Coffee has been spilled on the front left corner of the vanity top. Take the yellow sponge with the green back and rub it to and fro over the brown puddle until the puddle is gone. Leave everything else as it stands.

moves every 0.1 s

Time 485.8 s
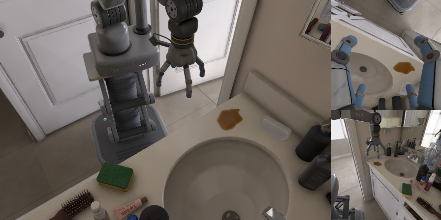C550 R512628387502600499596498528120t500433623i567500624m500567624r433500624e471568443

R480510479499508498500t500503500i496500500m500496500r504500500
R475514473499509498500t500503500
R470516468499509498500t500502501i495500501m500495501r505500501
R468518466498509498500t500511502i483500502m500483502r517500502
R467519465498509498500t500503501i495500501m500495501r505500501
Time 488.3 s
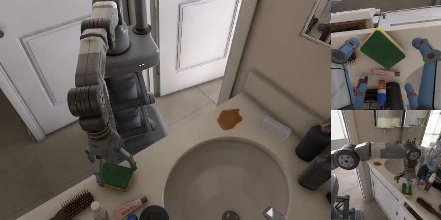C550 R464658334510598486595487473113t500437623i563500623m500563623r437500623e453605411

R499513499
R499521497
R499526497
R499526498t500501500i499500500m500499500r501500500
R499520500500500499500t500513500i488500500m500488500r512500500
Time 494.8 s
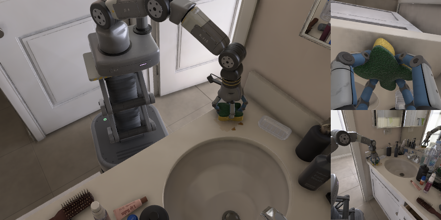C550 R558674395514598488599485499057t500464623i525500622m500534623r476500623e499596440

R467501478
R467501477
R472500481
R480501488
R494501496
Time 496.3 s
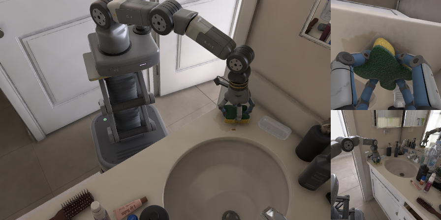C550 R565674393514598488599486499057t500464623i525500622m500534623r476500622e502607438

R472501481
R467500478
R466500477
R472501482
R481501488
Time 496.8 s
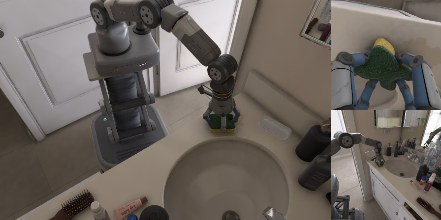C550 R550674382515598489599485499057t500464623i525500622m500534623r476500622e494598433

R492501497
R503500506
R514500516
R524501524
R528501527
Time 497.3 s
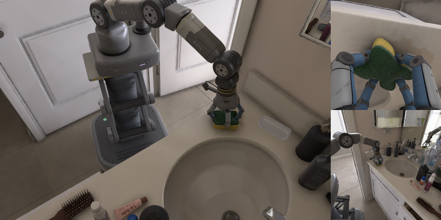C550 R556674388514598488599486499057t500464623i525500622m500534623r476500622e496599436

R527501527
R522500523
R515500516
R508498509
R503496505
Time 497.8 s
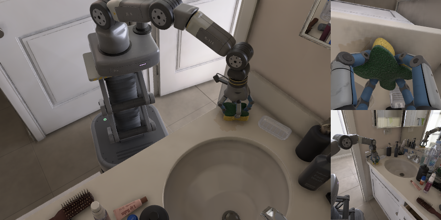C550 R565674397514598488599486499057t500464623i525500622m500534623r476500622e502603440

R500489502
R499481501
R498474500
R499468500
R499467501
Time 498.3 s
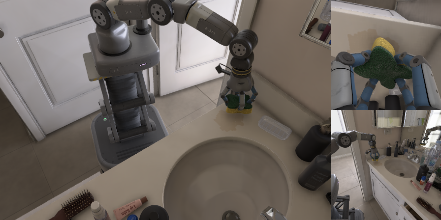C550 R566662397514598489599486499057t500464623i525500623m500534623r476500623e501600441

R499470501
R498478501
R498487501
R499493500
hold
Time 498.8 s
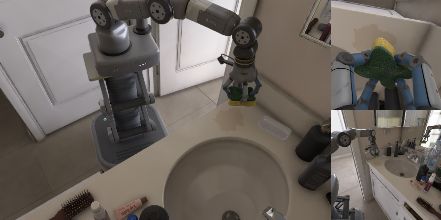C550 R566653397514598489599486499057t500464623i525500623m500534623r476500623e501599441

R498499501
hold
hold
hold
hold
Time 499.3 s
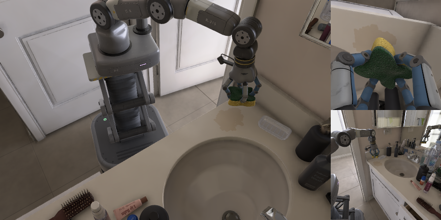C550 R566653397514598489599486499057t500464623i525500623m500534623r476500623e501598441

R498498501
hold
R498497501
hold
hold
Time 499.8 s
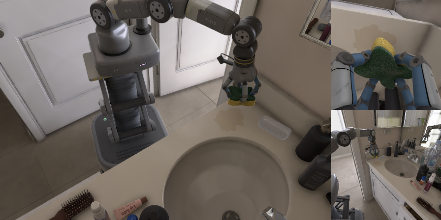C550 R565653397514598489599486499057t500464623i525500623m500534623r476500623e500598441

R495499499
R491499496500501500500
R485499492500502500500
R478501488500503500500
R470501482500503500500
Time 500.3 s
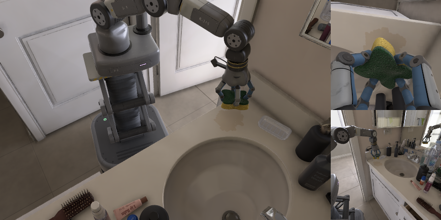C550 R558654392514598488599486496057t500464623i525500623m500534623r476500623e497592440

R463501478500503500500
R459502475500503500500
R456502474500503500500
R455502473500503500500
R455502473500503500500
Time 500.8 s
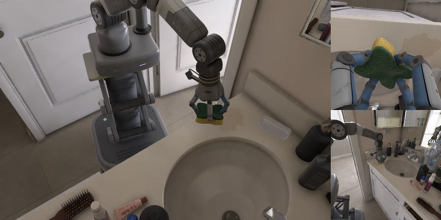C550 R535656378513598488598486490057t500464623i525500623m500534623r476500623e485583435

R455503473500503500500
R455503472499503500500
R456502472499503501500
R456502473500503501500
R455503473500503500500
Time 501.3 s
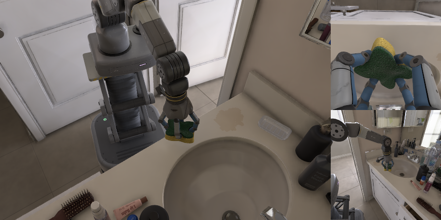C550 R510658362512598487598486485057t500464623i525500623m500534623r476500623e474582428

R455502472500503500500
R456502473500503500500
R456503473
R456503472499503500500
R455503473499503500500
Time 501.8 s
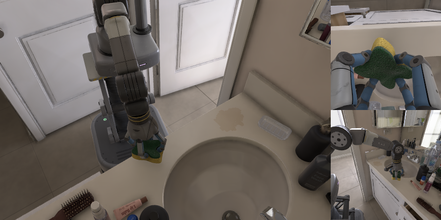C550 R486660347512598486597486480057t500464623i525500623m500534623r476500623e463588420

R456504473500503500500
R457506474500503500500
R461511476499503500500
R468516480499503500500
R479520488
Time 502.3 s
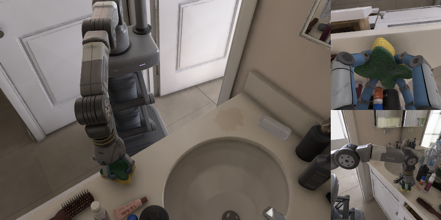C550 R465667334511598486596485475057t500464623i525500623m500534623r476500623e453605411

R489520494500502501500
R496515498
R499509500i491500497r509500497
R499504501t500499501i501500501m500498500r499500501
R499502501t500484502i522500503m500516502r478500503
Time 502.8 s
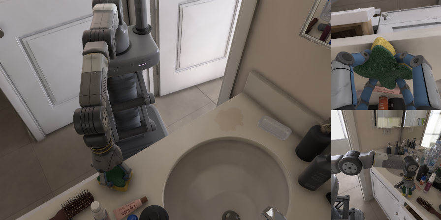C550 R464673333510598486595486473059t500462623i527500623m500535623r474500623e452613409

R500501501t500476500i535500500m500527500r465500500
Rt500479499i533500498m500525499r466500498
Rt500486498i521500497m500518497r478500497
Rt500495499i508500498m500507498r491500498
Rt500500499m500501499r498500499
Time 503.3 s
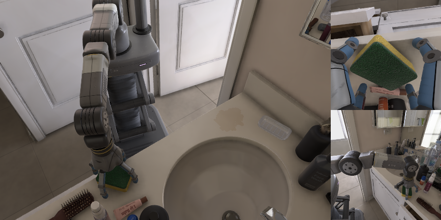C550 R464674333510598486595486473116t500436623i563500623m500565623r437500623e452613409

Rt500501500
hold
R500498502
hold
hold
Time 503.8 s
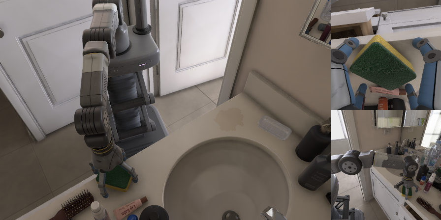C550 R464674333510598486595486473114t500436623i563500623m500564623r437500623e452612409

hold
R499494501
R499488501
R499479502
R499470503
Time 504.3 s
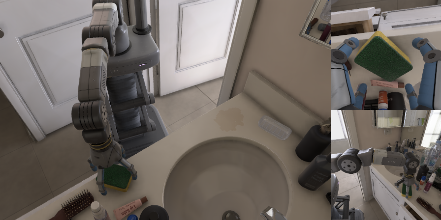C550 R464667333510598486595486473114t500436623i563500623m500564623r437500623e452610409

R499462505
R499458507
R499461508
R499469508
R499479506
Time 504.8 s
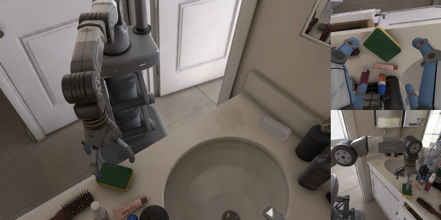C550 R464648336510598485595486473114t500436623i563500623m500564623r437500623e452601412

R499487504
R499493502
hold
hold
hold
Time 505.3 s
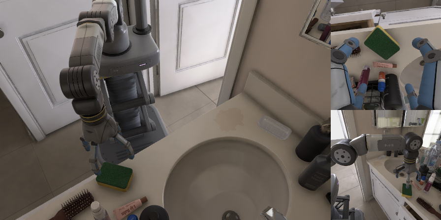C550 R463646337510598486595486473114t500436623i563500623m500564623r437500623e452600412

hold
hold
hold
hold
hold
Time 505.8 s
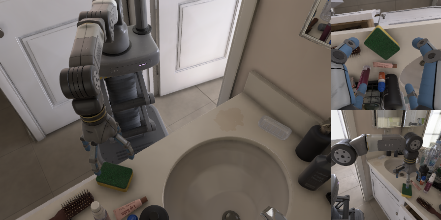C550 R463646337510598486595486473114t500436623i563500623m500564623r437500623e452600412

hold
hold
hold
hold
hold
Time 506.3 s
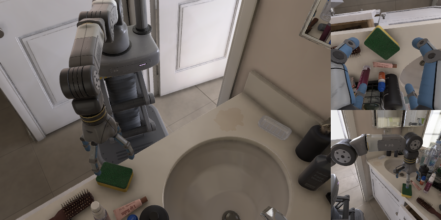C550 R463646337510598486595486473114t500436623i563500623m500564623r437500623e452600412

hold
hold
hold
hold
hold
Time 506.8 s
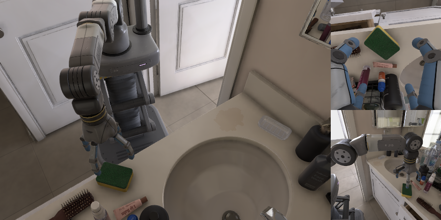C550 R463646337510598486595486473114t500436623i563500623m500564623r437500623e452600412

done
